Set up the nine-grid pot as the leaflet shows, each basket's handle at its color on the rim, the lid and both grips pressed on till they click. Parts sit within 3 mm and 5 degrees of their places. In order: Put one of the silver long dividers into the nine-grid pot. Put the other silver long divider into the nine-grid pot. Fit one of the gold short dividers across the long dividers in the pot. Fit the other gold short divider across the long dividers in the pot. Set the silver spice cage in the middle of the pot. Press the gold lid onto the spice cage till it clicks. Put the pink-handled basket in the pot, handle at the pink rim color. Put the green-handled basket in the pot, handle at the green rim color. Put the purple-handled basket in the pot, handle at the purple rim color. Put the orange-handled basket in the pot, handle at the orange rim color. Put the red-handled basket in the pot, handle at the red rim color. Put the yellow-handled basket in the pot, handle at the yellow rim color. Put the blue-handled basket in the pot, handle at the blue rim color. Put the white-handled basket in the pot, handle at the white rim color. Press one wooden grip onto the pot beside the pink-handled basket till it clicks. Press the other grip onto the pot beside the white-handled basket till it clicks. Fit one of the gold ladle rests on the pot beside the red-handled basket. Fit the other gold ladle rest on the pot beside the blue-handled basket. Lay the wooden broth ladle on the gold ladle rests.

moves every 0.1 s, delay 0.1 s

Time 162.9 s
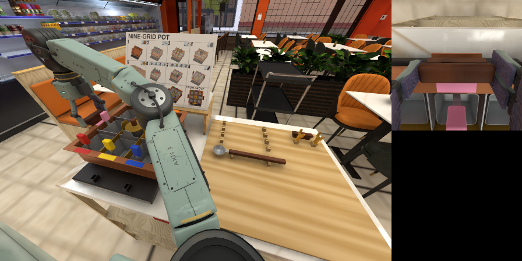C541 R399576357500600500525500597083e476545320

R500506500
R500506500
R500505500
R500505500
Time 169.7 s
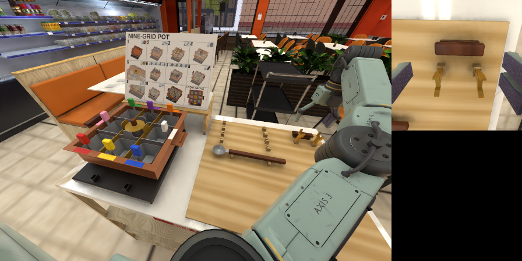C541 R627589363499600499597501475105e581555290

R500505501501500499500
hold
hold
hold
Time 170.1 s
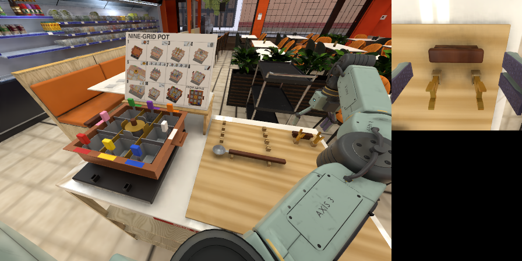C541 R628592363500600500597500475105e583556289

hold
R500509500
R500520500
R500526500
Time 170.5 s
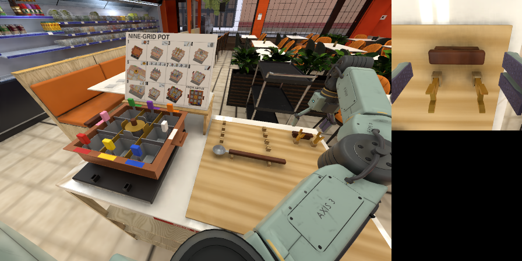C541 R628596363500600500597500475105e584558287

R500526500
R499521500
R500514500
R500506500
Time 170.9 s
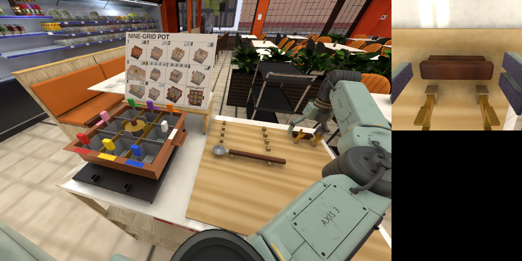C541 R627605363500600500597500475105e587563285

hold
hold
R500500500500500500460
R500500500500500500460
R500500500500500500460
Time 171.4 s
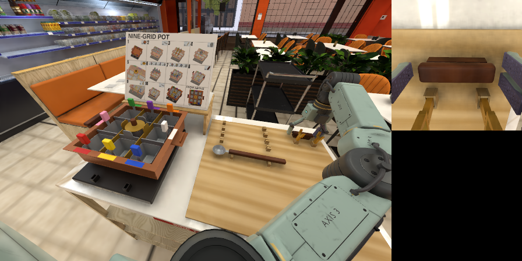C541 R628605363500600500597500475100e587563284

R500500500500500500460
R500500500500500500460
R500500500500500500460
R500500500500500500490
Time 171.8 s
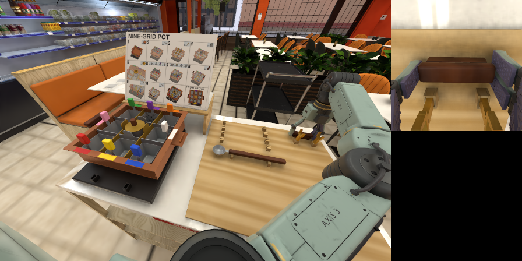C541 R628605363500600500597500475083e587563284

R500500500500500500490
R500500500500500500490
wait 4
R499491502500499500500
R496482504500496500500
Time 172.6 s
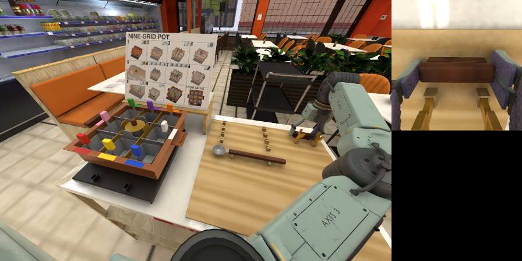C541 R628605363500600500597500475083e586562285

R488481508501490500500
R480484511501485499500
R473487510501483499500
R467489506501483500500
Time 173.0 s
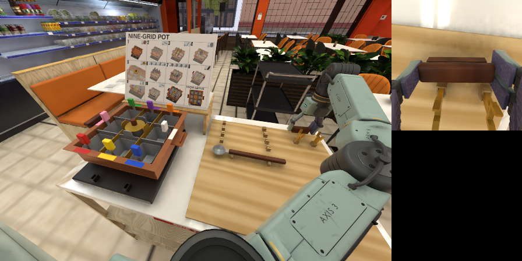C541 R621597367501600501600499492083e585559286

R460489499501483501500
R453489493500483501500
R451489488499485500500e506489479
R450490486498486501500e503486481
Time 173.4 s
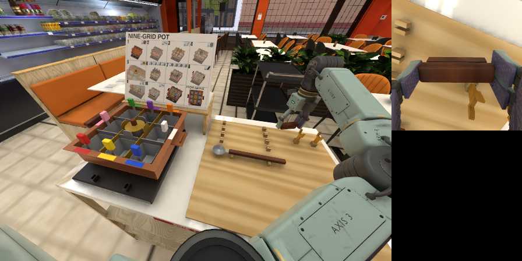C541 R602593366501600503598498518083e588555277

R451491485498487501500
R450491485499487501500
R450490486499486501500
R451490487499485501500
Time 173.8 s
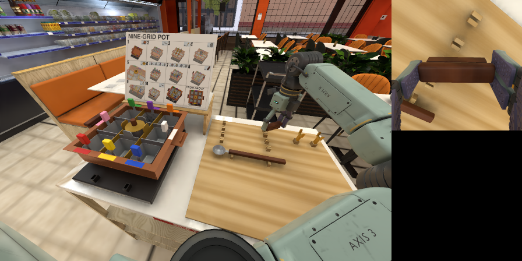C541 R581589359501600501593498537083e589552272

R450490487499485501500
R450490487499485501500
R451490487499486501500
R451490487499486501500
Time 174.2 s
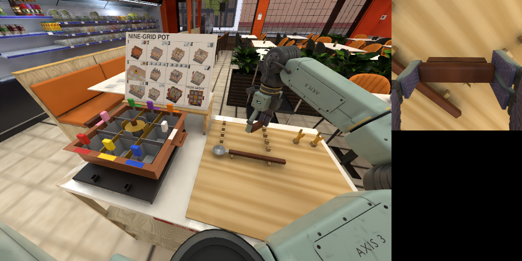C541 R559584354501600501582499558083e588549272

R449489486500485501500
R450490486500486501500
R450490486499486501500
R451490486499486501500
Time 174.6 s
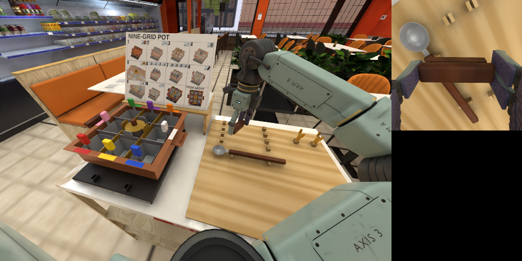C541 R537580347501600501567499574083e585546276

R450490486499485501500
R449491486500485501500
R450491487500486501500
R451491487500486501500e482497527
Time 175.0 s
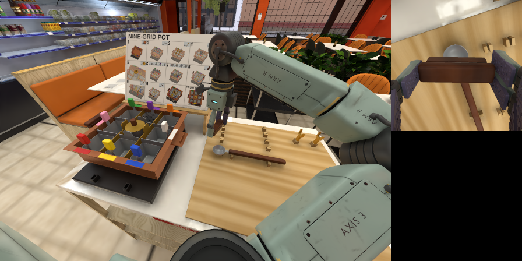C541 R515576341500600501549499587083e579541285

R450493486499486500500e479499531
R453495487499487500500
R463499490500489501500
R475503493500492501500
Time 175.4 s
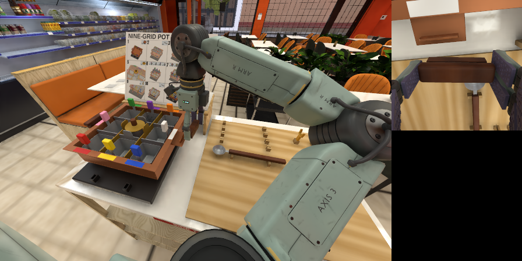C541 R494573335500600500530500595083e569539296

R488503497
hold
hold
hold
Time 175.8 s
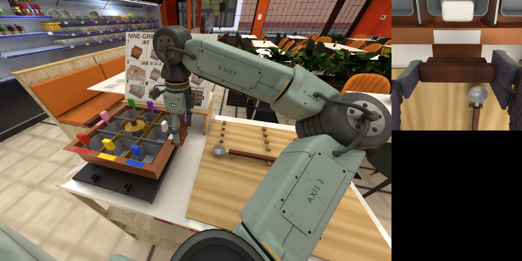C541 R489574334500600500525500597083e568539298

hold
hold
R500502500
R500505500500499500500
R500506500
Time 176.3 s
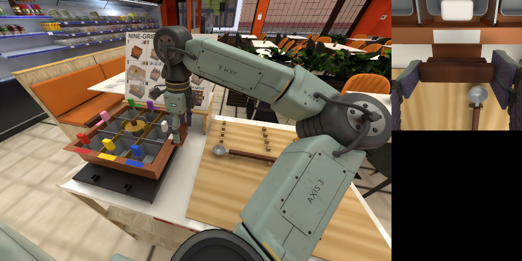C541 R490574334500600500525500597083e568540298

R500506500
R500505500
R500506500
R500506500
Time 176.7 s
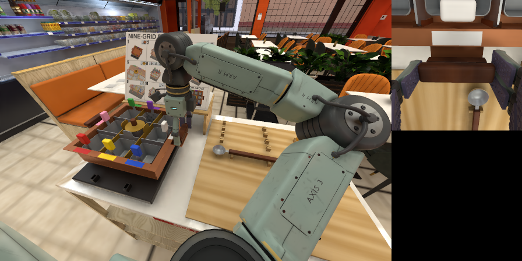C541 R490577334500600500525500597083e569541298

R500505500
R500505500
R500506500
R500506500
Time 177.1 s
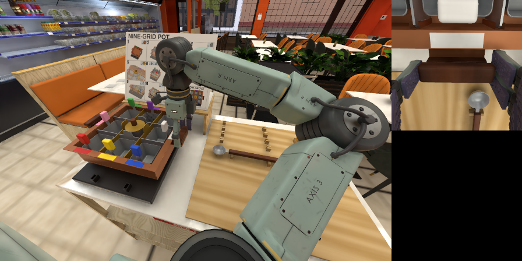C541 R490579334500600500525500597083e569542298

R500508500
R500510500
hold
R500509500
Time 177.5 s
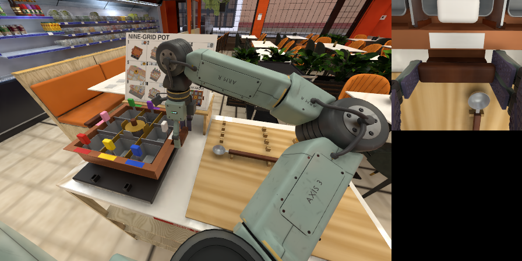C541 R490580334499600500525500597083e569542298

hold
hold
R500503500
R500499500
R500498500
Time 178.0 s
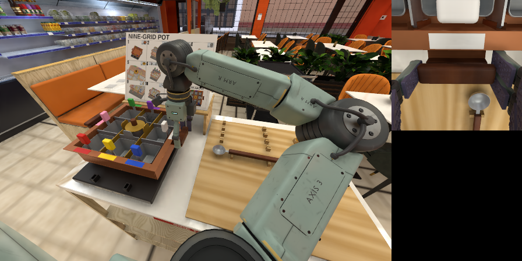C541 R490580334499600500525500597083e569542298

hold
hold
R500499500
R500500500500500500511
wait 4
